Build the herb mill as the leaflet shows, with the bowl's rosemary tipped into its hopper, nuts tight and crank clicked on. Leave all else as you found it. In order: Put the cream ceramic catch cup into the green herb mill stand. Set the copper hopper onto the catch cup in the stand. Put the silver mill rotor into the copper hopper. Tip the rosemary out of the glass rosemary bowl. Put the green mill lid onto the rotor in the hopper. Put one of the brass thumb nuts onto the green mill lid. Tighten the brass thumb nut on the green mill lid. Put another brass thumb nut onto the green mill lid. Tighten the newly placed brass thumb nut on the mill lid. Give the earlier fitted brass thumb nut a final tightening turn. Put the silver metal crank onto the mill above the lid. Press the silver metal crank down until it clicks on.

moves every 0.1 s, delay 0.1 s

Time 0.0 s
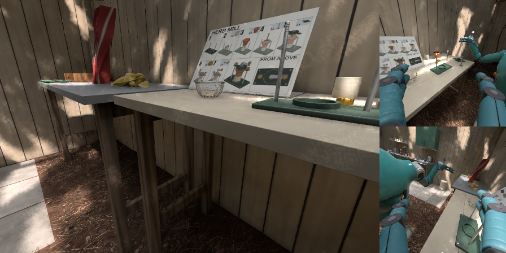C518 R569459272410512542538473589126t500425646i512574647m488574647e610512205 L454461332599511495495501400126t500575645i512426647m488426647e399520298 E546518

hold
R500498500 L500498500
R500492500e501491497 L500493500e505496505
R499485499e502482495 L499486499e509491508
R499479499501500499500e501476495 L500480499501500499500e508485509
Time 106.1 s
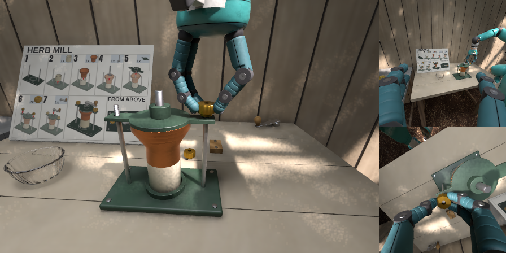C523 R508518309501600499423501564017t500482645i512516646m488517646e579436308 L387466209536511593593501464126t500575645i512426647m488426647e399527158 E474523

R500500499500560500500e497490496
R500500500500560500500
R500500500500560499500
R500500500500560499500
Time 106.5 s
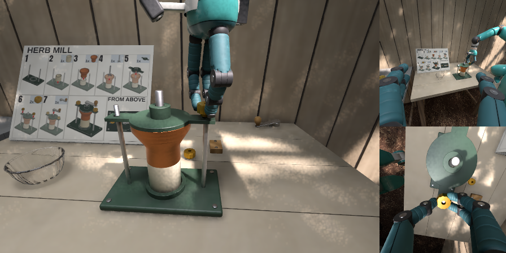C523 R508518309500600499502501600017t500482645i512516646m488517646e577433307 L387466209536511593593501464126t500575645i512426647m488426647e399527158 E474523

R500500500500559499500e495490496
R500500500500559500500
R500500500500559500500
R500500500500555499500
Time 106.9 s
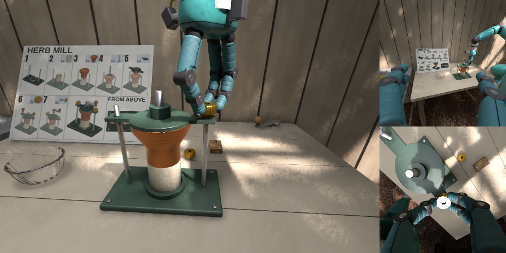C523 R507518309500600499579500561017t500482645i512516646m488516646e576429306 L387466209536511593593501464126t500575645i512426647m488426647e399527158 E474523

R500500500500535499500e496493497
hold
hold
R501500500500500500500
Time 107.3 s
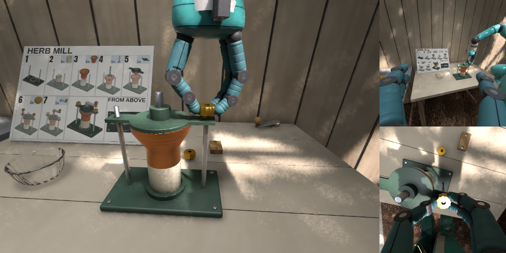C523 R507518309501600499597500523017t500482645i512516646m488517646e575428305 L387467209536511593593501464126t500575645i512426647m488426647e399528158 E474523

hold
R501500500500499500500t500518492i500487495m500486495
R501500500500496500500t500506498i500495499m500495499
R500500500500491500500t500499500i500501500m500501500
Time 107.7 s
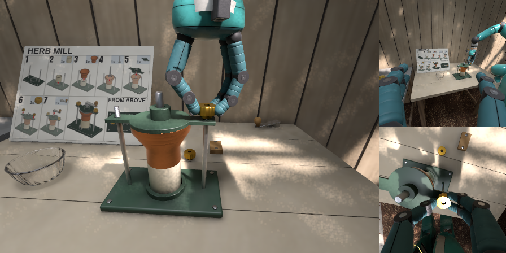C523 R507518309501600499597499525018t500482645i512516646m488517646e575428305 L387467209536511593593501464126t500575645i512426647m488426647e399528158 E474523

R500500500500483500500t500498500i500502500m500502500
R500500499500474501500t500497500i500503500m500503500
R500500499500460501500t500497500i500504500m500504500e502505502
R500500500500449500500
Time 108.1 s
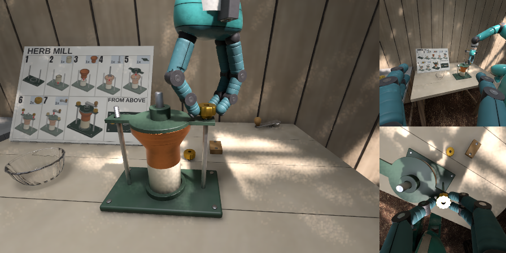C523 R507518309500600499579500561025t500478645i512520646m488520647e576430306 L387466209536511593593501464126t500575645i512426647m488426647e399528158 E474523

R500500500500444500500
R500499500500442501500t500499500i500502500m500502500e505508503
R501500500499442501500t500499500
R501500500499442500500t500499500e503507503
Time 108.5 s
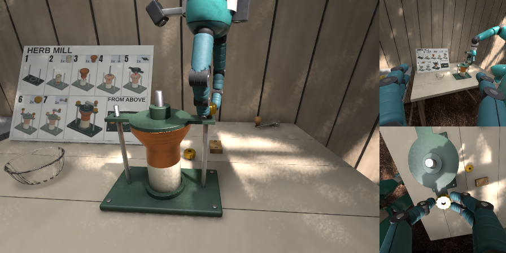C523 R508518309500600499505501600029t500477645i512522646m488522647e577433307 L387466209536511593593501464126t500575645i512426647m488426647e399527158 E474523

R501500500500442500500t500499500i500501500m500501500
R500500500500442501500e503506502
R501500500500442501500
R500500501500442501500
